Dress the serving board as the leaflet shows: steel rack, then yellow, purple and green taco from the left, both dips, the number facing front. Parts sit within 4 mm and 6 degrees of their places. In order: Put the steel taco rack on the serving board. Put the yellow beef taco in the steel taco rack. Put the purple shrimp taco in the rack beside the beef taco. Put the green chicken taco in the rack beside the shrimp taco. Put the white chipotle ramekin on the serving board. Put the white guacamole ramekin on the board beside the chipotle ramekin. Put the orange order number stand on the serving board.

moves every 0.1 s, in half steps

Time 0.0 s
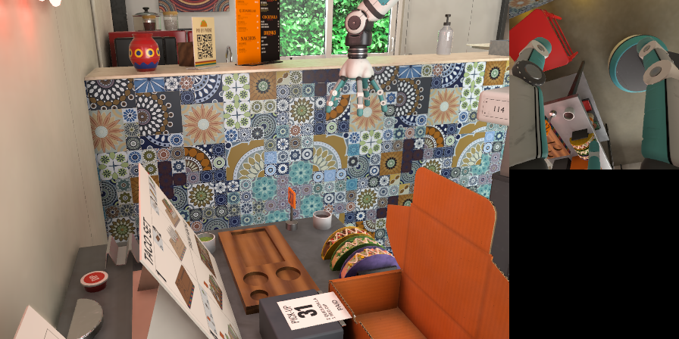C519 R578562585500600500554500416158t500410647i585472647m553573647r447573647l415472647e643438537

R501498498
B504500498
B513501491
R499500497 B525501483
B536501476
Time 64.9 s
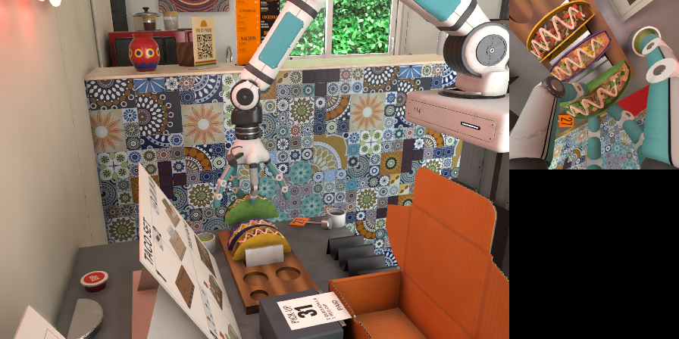C519 R494602499501600495475505597036t500473647i589471645m515521647r485521647l411471645e559461504

R502496501
hold
Rm498494497r501494498
R502504501
R501514503
R501524503497502501500
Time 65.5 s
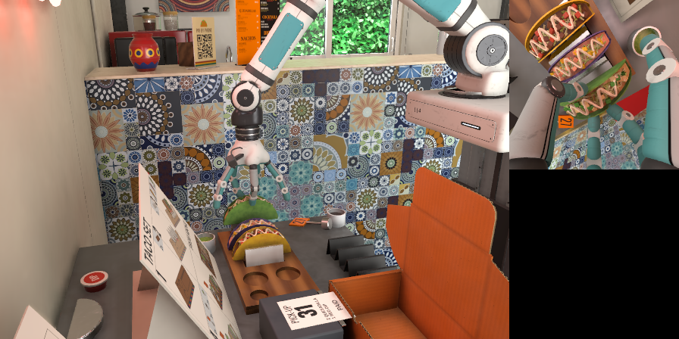C519 R494603499501600495475505597036t500473647i589471645m515521646r485521647l411471645e559462504

R499532502494502499500
R499530502
R501524503
R501516503
R503514502
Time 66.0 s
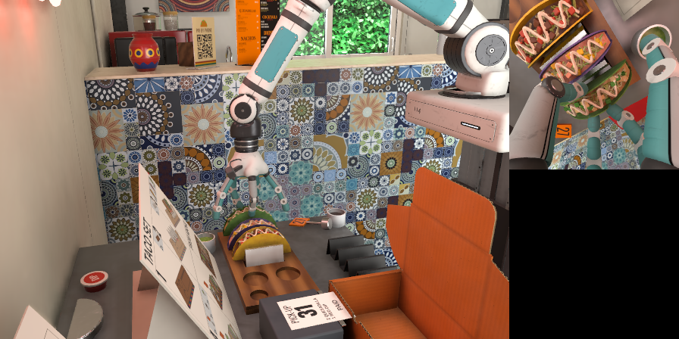C519 R494611500501600493476507597036t500473647i589471645m515521646r485521647l411471645e555467505

R502512501
R502510501
R502506501
hold
hold
Rt500507497m499496499r501495499
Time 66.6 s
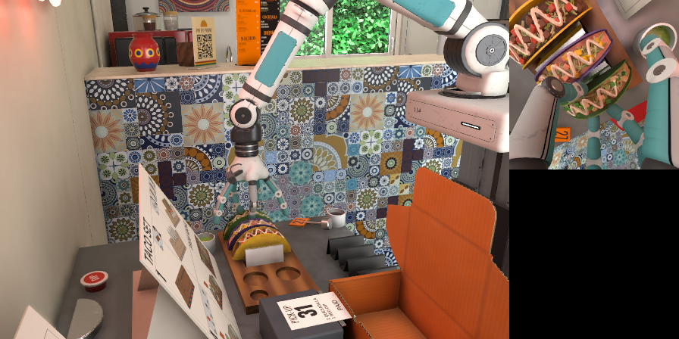C519 R494613500501600493476507597036t500473647i589471645m515521646r485520647l411471645e554469505

Rt500502499m500499500r500498500
Rt500499500m500501500r500501500
hold
Rm501500500r499501500
Rt500499500m501501500
Rt500497500i502499499m503502500r497503500l498499499
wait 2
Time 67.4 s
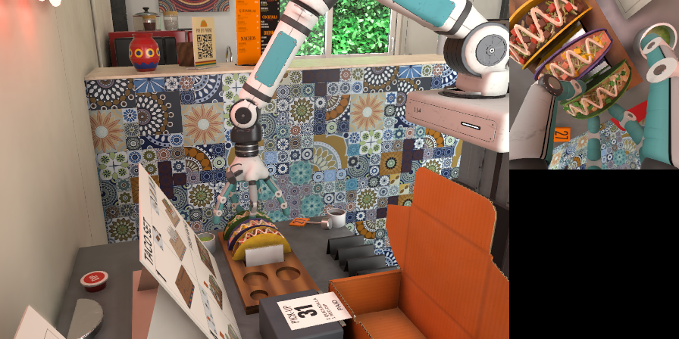C519 R494613500501600493476507597044t500469647i590471644m517524647r482524647l410471645e554469505

Rm500501500r499500500
R502496501
R502476504
R507456507500498500500t500499500m501501500r500501500
R533456518500492500500t500496500i510497495m503504500r498504500l490497494
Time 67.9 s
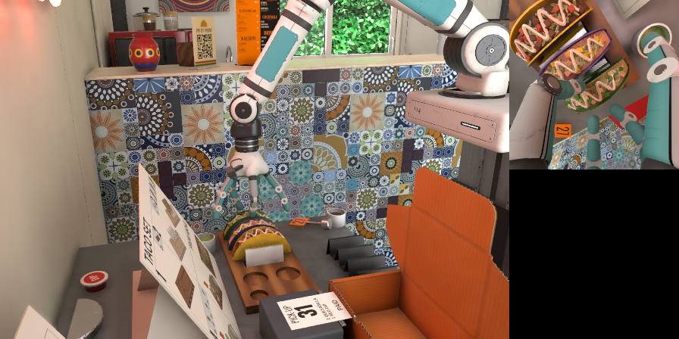C519 R494609500501600493476507597046t500468647i590471644m518525647r481524647l410470644e556465506

R565470528499484497500t500493500i513496493m505506500r496507500l485495491
R584486536499478497500t500492500i513496492m506507500r495508500l484495490
R589500539499478497500i512496491l488496491
R590508537502478497500i510497492m502503500l492498494
R590510537502478497500l496499496
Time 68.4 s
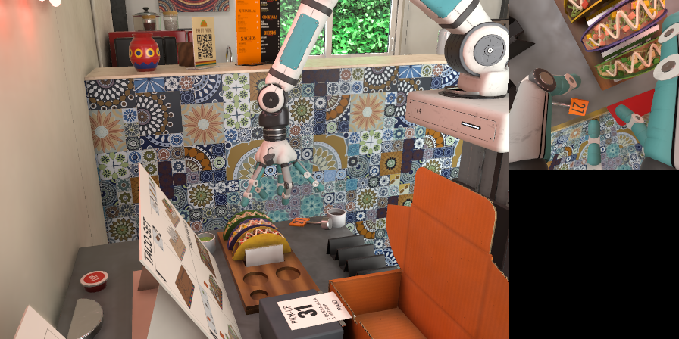C519 R515606509504600493459508591065t500459647i609465633m524532647r476533647l391465633e564456510

R590512537500478496500
R592514538500478496500i502499498
R590512537501478498500
R591512535501480498500
R591514535502480497500
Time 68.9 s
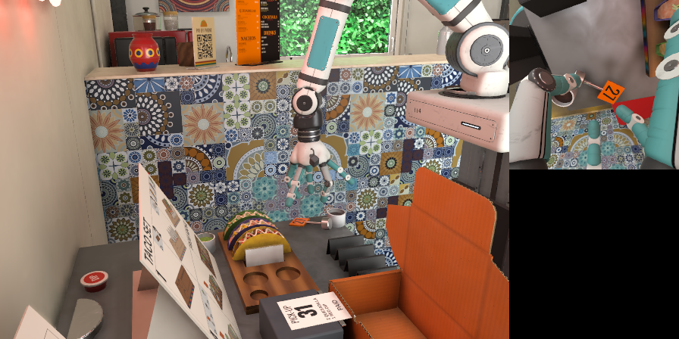C519 R537609518507600495443508582066t500459647i613463629m524533647r476533647l388464629e569451517

R585514534502480497500
R566518527501484498500
R546522517501490498500
R525516509
hold
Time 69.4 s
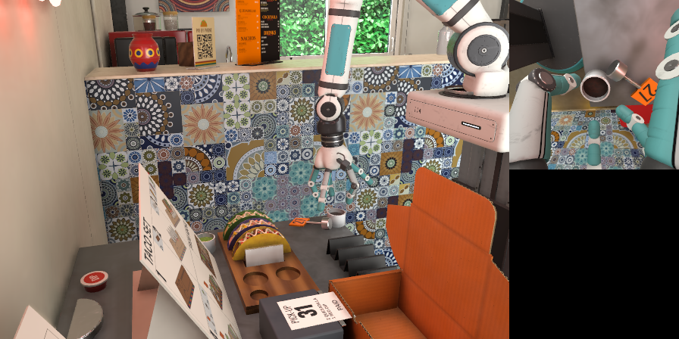C519 R554614525510599497432509573066t500459647i613463629m524533647r476533647l388464629e569453522

hold
hold
R504526498500498500500
R505554496t500503500m499498500r502498500
R504560498t500505499i499500501m498497499r502496499
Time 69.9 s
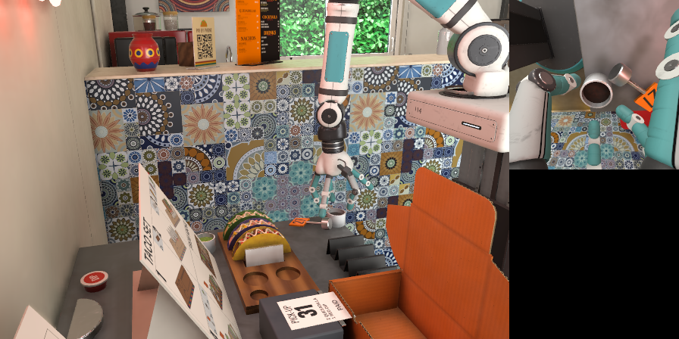C519 R555620525510599497432509572065t500460647i613463629m524532647r476533647l388464629e564458523

R502548501t500502500i500501500m499499500r501498500
R503526502i500501500m499499500r500499500
R502508501t500499500i500500499
Ri503499497
Rt500503500i503499497m499499500r502498500
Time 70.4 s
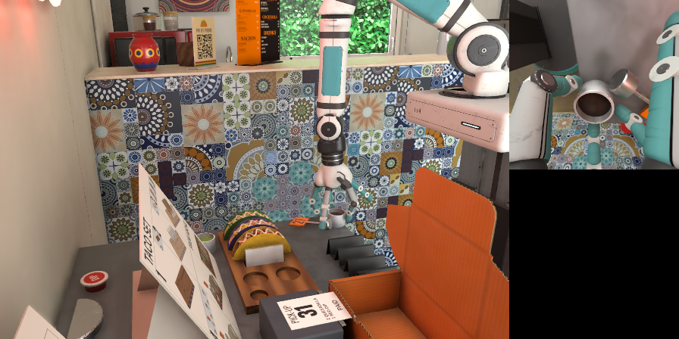C519 R555627525510599497432509572060t500462647i610465632m522530647r477531647l388464629e559464524

Rt500507500m497496500r504495500
Rt500510500m495494500r505493500
Rt500511500m494492500r506491500
Rt500502499r501499499
Rt500505497i502499498m498497498r503496497l501500501
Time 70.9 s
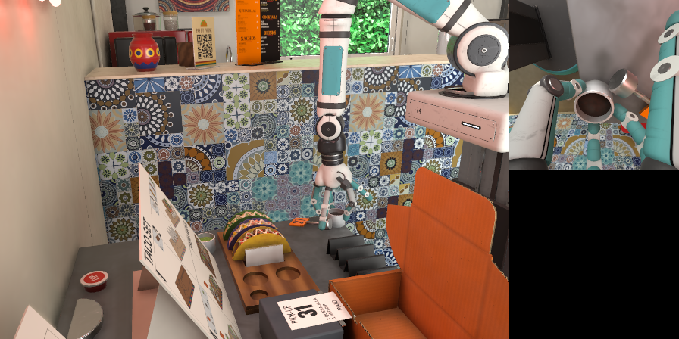C519 R555627525510599497432509572048t500469648i610465632m519526648r481526648l388464629e559463524

Rt500510495i499500501m496495496r505493496l505501504
Rt500513494i495501504m495493495r507491495l506502505
Rt500512495i493502506r506491496l506502505
Ri493502505l506502505
Ri494502504l506502505
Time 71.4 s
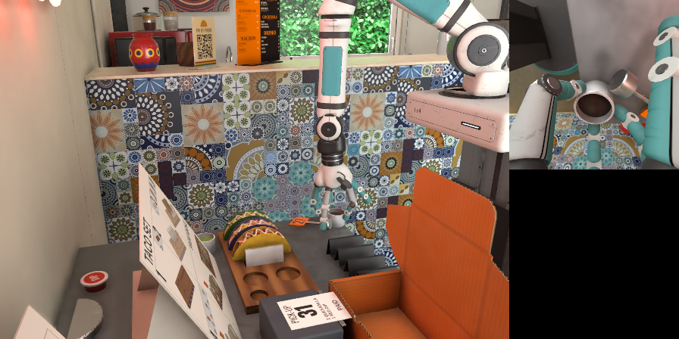C519 R555627525510599497432509572047t500470646i604466637m519526646r481526647l395466635e559464524

Ri495502503l506502504
Ri494502504l506502504
R502496501i493502504l506502504
R500484500i494502504l507502504
R498466499500498500500i496501502l507502504
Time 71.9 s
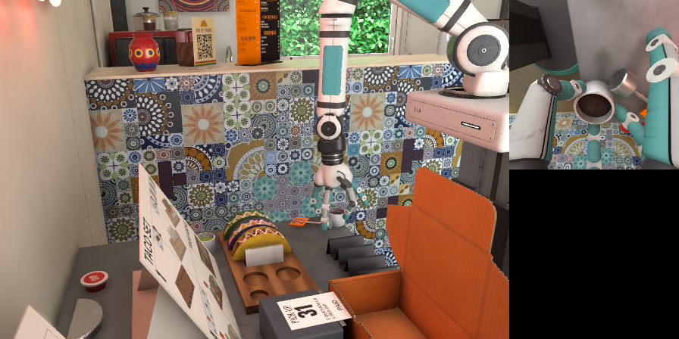C519 R554626525510599497432509572047t500470646i594469643m519526646r481526647l404469642e560463524

R493440493500490500500i497501501
R482420484500480500500l504502502
R470418460500474500500i497501501
R460428440500472500500
R454444422498472499500
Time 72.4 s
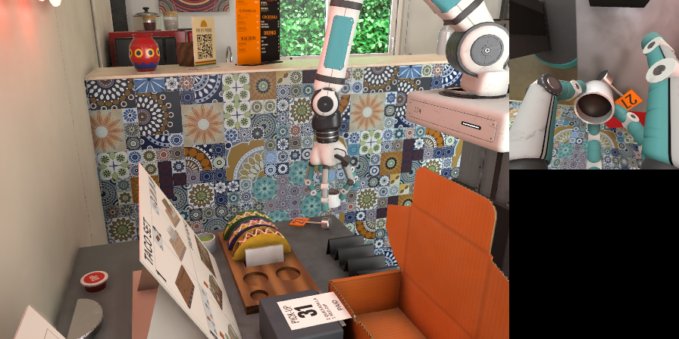C519 R548608517510599499420508559047t500470646i590471645m519526646r481526647l410471645e572448514

R451460413498472499500
R449474407500470500500
R448484406500470500500
R450492406498472499500
R451496404497472501500
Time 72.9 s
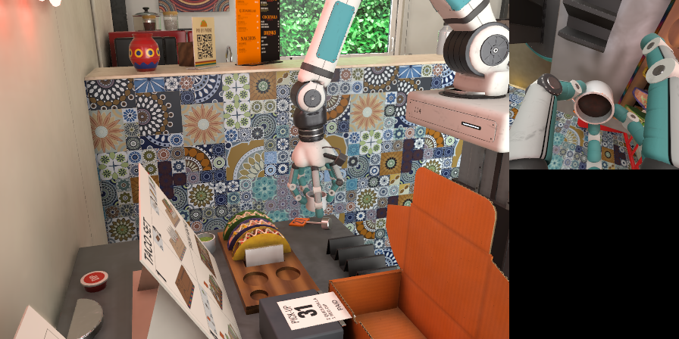C519 R534601492511599503407509535047t500470646i589471645m519526646r481526647l410471645e573448498

R451500404497472501500
R449504404497472501500
R450510406500472500500
R452518407500472500500
R456532411497472501500
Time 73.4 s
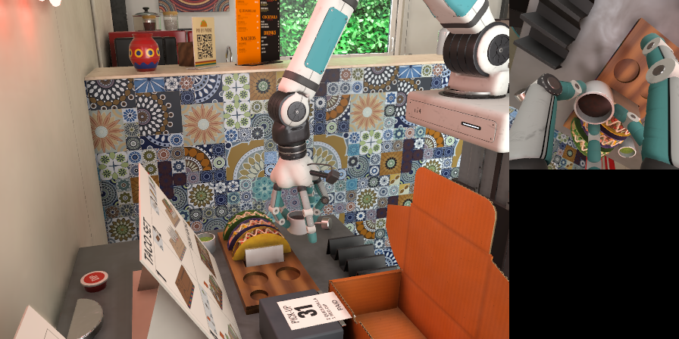C519 R521604466510599505401509510047t500470646i589471645m519526646r481526647l410471645e567456483

R462546425497472501500
R479558454499478502500
R494560482499486502500
R501536498
hold
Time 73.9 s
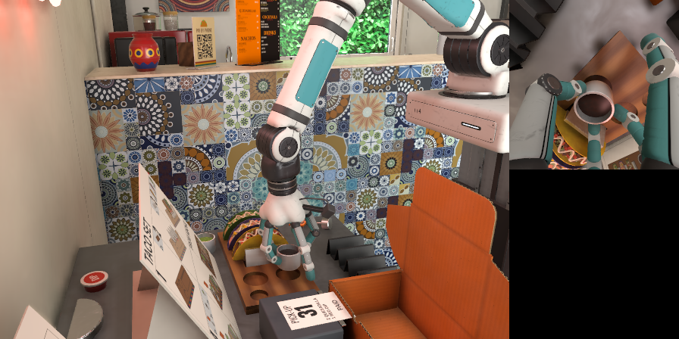C519 R516617454509599507401509493047t500470646i589471645m519526646r481526647l410471645e560469474

hold
hold
R500514504
R499528506497500501500
R501534506
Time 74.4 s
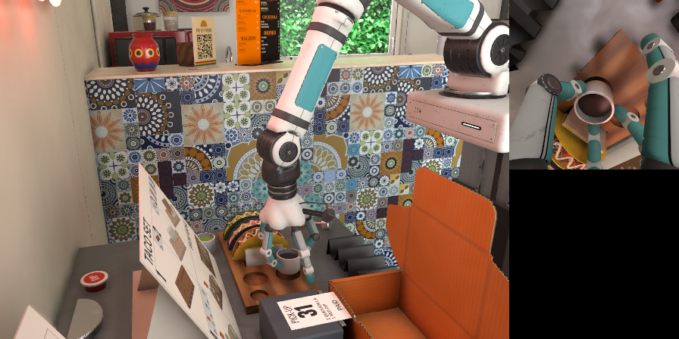C519 R515620455509599506401509493047t500470646i589471645m519526646r481526647l410471645e559471474

R502530504
R501518503
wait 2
Rt500508497m496494498r505494498l501500500
Rt500503499m499498499r502498499l501500500
Rt500499500m500501500r499500500l499500500
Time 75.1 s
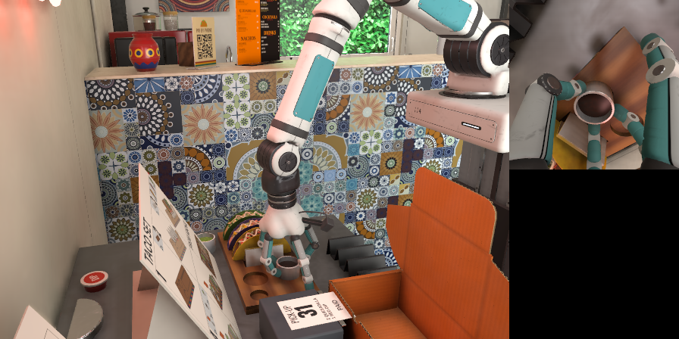C519 R515625455508600505401509493047t500469647i589471645m519526646r481526647l411471645e557474474

Rr499500500l499500500
Rm500501500r499501500
Rt500499500m501501500
Rt500498500m502502500r499502500
Rt500498500
Rt500498500i503499499m500501500l497499499
Ri512496493l488496493
R502496501t500498500i516495491r499501500l484495490
R500480500t500497500i515495490m501501500r498502500l485495489
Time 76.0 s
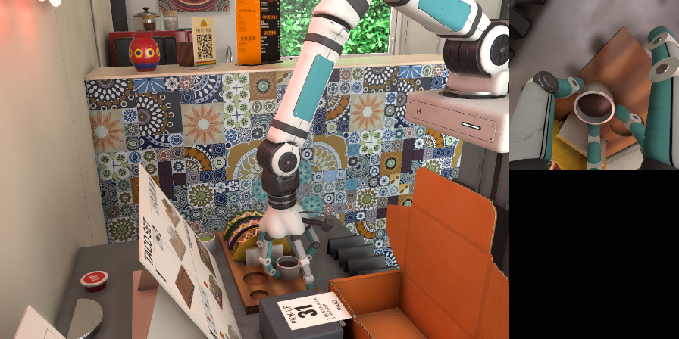C519 R515625455508600505401509493055t500464647i600467639m521529646r479529647l400468639e557474474

R496458502i511496491l489496492
R486430510i504499496l493497494
R475414525i503499498r500501500
R458416545499504494500l498499498
R445432562497506489500i504499497
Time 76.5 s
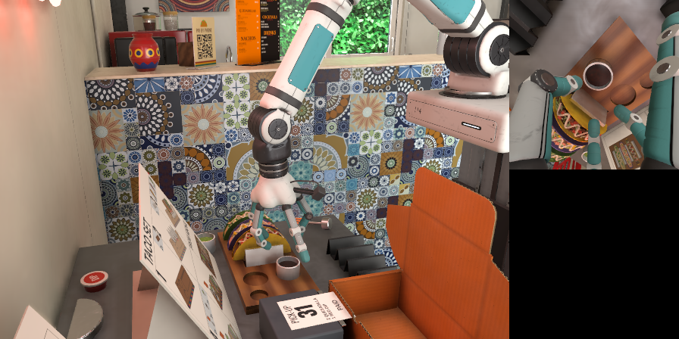C519 R510607459510599505401510494060t500462647i608465633m522530646r478531647l388463630e562464480

R433452574495508485500i505499496
R428470578494510482500i503499497l498499498
R426490581496510483500l497499497
R423506579497506489500
R421520571l499500499
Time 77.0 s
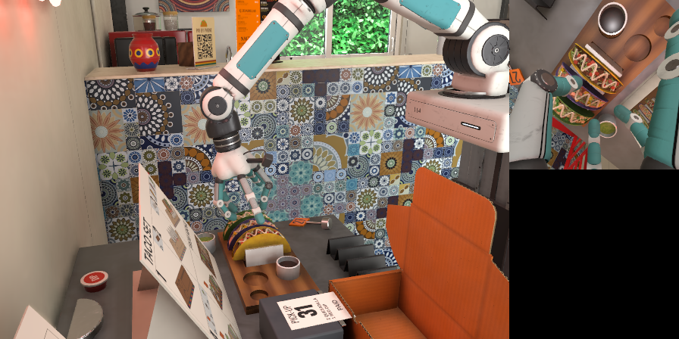C519 R490601479523597499403523500060t500462647i612464630m522530646r478531647l388463630e552473493

R419528562l499500499
R419536546
R420542530l498499498
R435544518
R454544509
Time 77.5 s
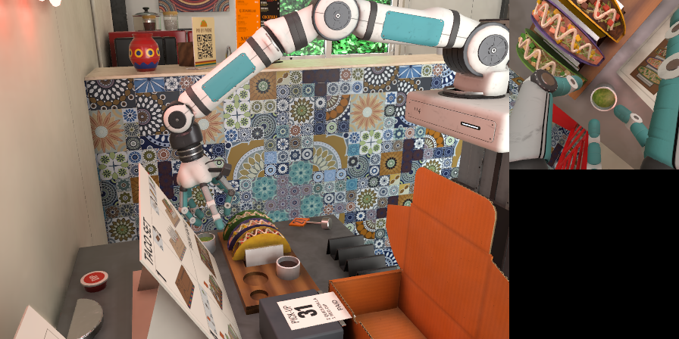C519 R469611490524597499403524500060t500462647i612464629m522530646r478531647l388463630e542499499

R476532504l499500499
hold
hold
hold
R500518500
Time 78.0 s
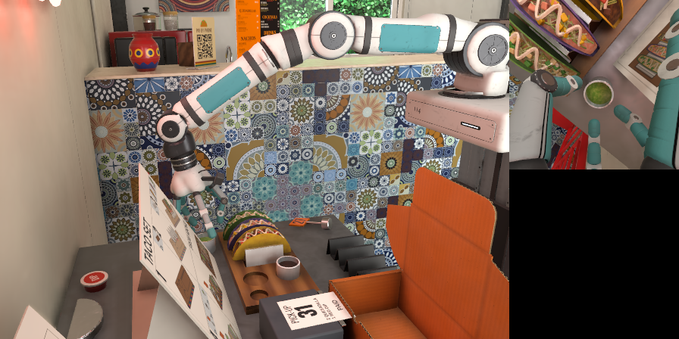C519 R466615491523597499403523500060t500462647i612464629m522530646r478531647l389464631e541506499

R498536499
R500546500500498500500
R500540500t500503500m499499501r501498500
R503534499t500503499m500499500r501498499
R503524499t500506498i498501502m497496499r503495499l500500499
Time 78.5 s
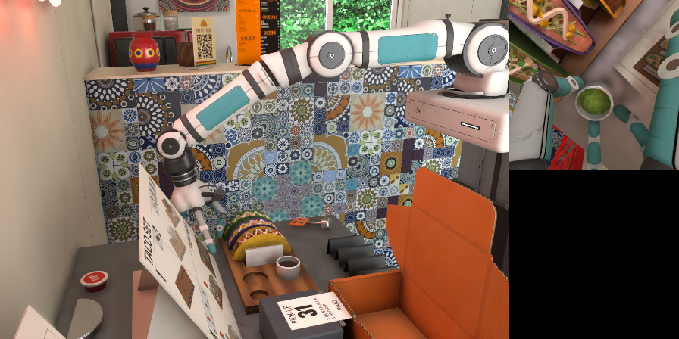C519 R465626490523597500403523500057t500464647i612464629m522530647r478530647l389464631e540517499

R503512502t500501500i501500500m499499500r501499500l498499498
Rt500504499i499500501m498497499r502497499l499500499
Rt500499501i501500499m500500501r500501501l496499496
Rm499499500r501499500l498499498
Rt500501500l498499498
Rt500506498i499500500m497495498r503495498l500500499
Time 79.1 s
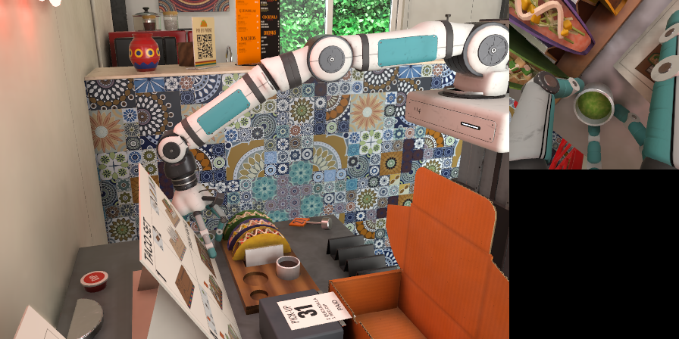C519 R465628491523597500403523500052t500466647i611464631m520528647r480528647l389464631e540518499

Rt500510496i496501503m495493497r505493497l504501503
Rt500510496i494501505m495493497r505493497l506502505
Ri495501504m494492497r506493497l505502504
Rt500509497i497501502l503501502
Ri497501502l502501501
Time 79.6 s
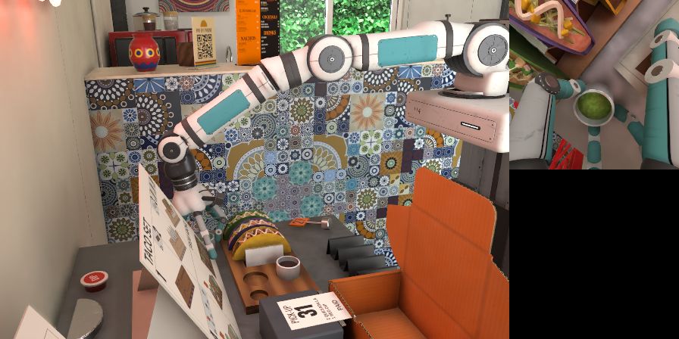C519 R465628491523597500403523500048t500468646i602467638m519526646r481526646l400467640e540518499

Rm494493497
R502494501i496501502
R499484502
R497466501i496502503l496499497
R500438500i495502503
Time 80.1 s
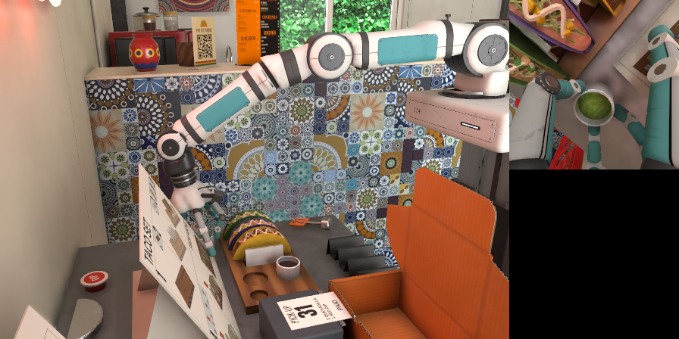C519 R465625491523597500403523500048t500469646i597468641m519526646r481526646l405469643e540516499

R508414498
R528408496500494500500i499500500
R546416491500488500500i499500500
R552434481500476500500i498501501
R551452471501466498500
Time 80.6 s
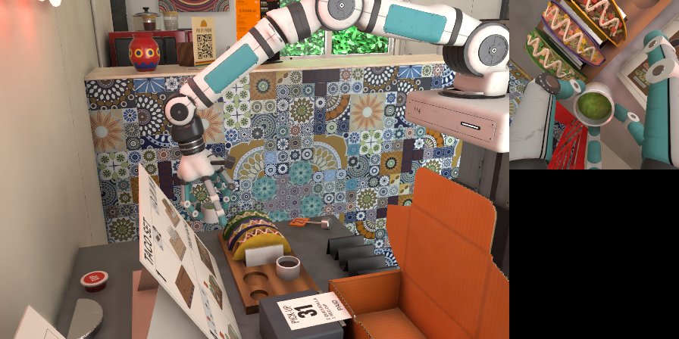C519 R472604488522597502403522490048t500469646i592470644m519526646r481526646l405469643e545489497

R549468460501464498500i497501501
R547476451501462498500
R547484447500462500500
R545490443500462500500
R543496442500462500500
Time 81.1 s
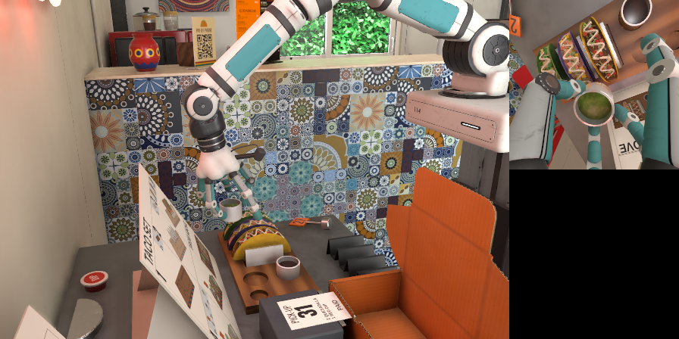C519 R485599475520597510412523457048t500469646i589471645m519526646r481526646l405469643e551476488

R541500441498462499500
R539506442499464497500
R536512442500464500500
R530524444500462500500
R526534448500462500500
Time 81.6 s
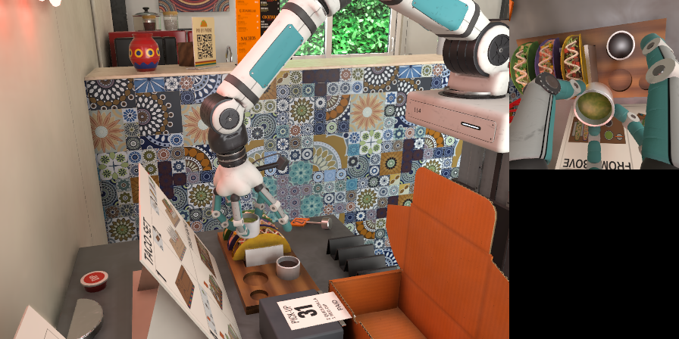C519 R494602459516597517433523430048t500469646i589471645m519526646r481526646l405469643e556474477

R517546454500462500500
R510552461500464500500
R507556474500470500500
R508552484497480501500
R506530494497490501500
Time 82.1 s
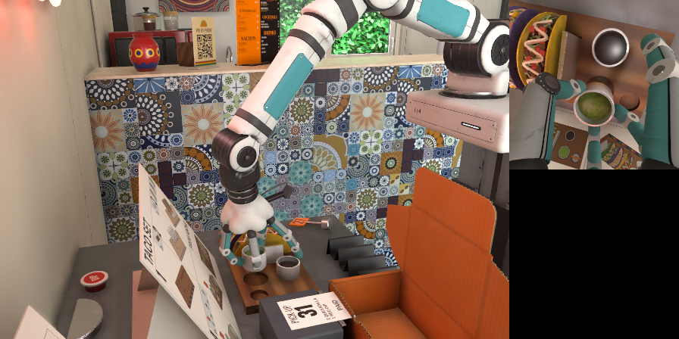C519 R497616450511597521456524413048t500469646i589471645m519526646r481526646l405469643e555483469

R503508499499496502500
Rm493493497
hold
hold
hold
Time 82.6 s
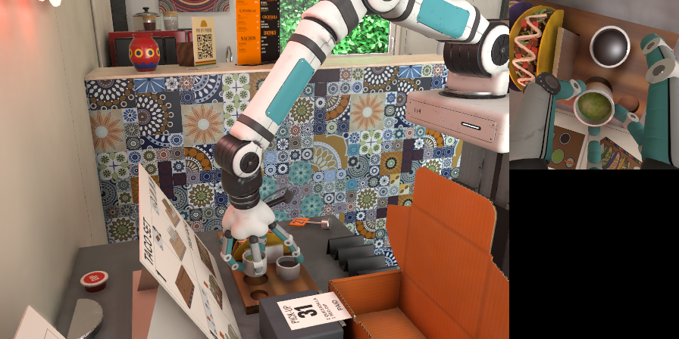C519 R497618449510597521457523412048t500469646i589471645m519527646r481527646l405469643e555484469

R502510504
R503526507
R503534507
R502530504
R502516501
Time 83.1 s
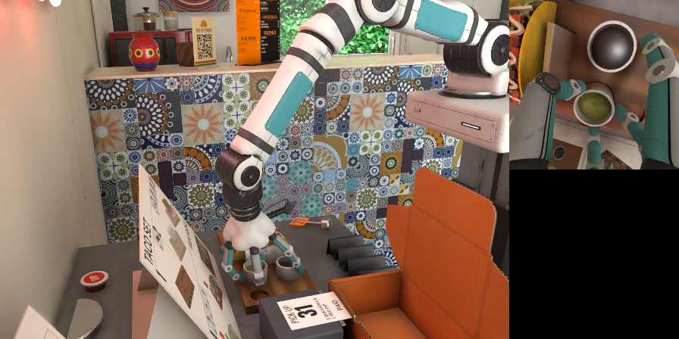C519 R497624450510597521457523412048t500469646i589471645m519527646r481527646l405469643e553488469

R502504501
hold
hold
Rt500504498m497496498r503496498l498499499
Rt500501500m500499500r501500500l499500500
Rt500499500m500501500r500501500
